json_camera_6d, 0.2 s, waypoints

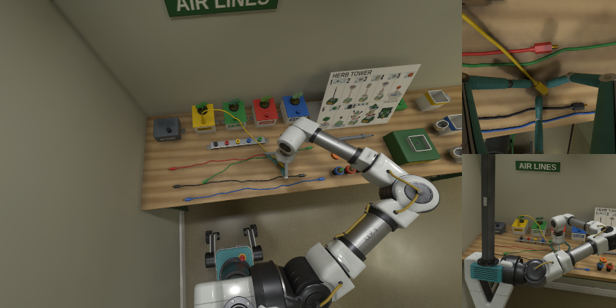R 258 65 894, 14 39 91, 89 36 -29, 32, tips 0 -22 168, 19 11 168, -19 11 168. Base. Camera 847, 0 -36 -93
{"arm": {"position": [0.258, 0.065, 0.894], "rotation": [0.444, -0.845, 0.299, 0.885, 0.363, -0.290], "gripper": 0.032, "thumb": [0.000, -0.022, 0.168], "index": [0.019, 0.011, 0.168], "middle": [-0.019, 0.011, 0.168]}, "base": [0.000, 0.000, 0.000]}

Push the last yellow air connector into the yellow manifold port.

{"arm": {"position": [0.258, 0.068, 0.901], "rotation": [0.443, -0.847, 0.293, 0.885, 0.361, -0.296], "gripper": 0.032, "thumb": [0.000, -0.022, 0.168], "index": [0.019, 0.011, 0.168], "middle": [-0.020, 0.011, 0.168]}, "base": [0.000, 0.001, 0.000]}
